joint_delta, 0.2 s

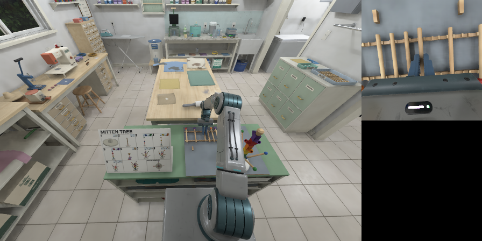R joints 10 64 11 73 -13 70 4, 591 -43 849, -42 -1 -91, -1 100 -1, 9. Torso joints 592. Base. Camera 4 149 1604, 69 -1 -72, -1 -100 0

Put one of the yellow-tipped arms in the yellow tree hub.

R514455500535507502500491 B500500500
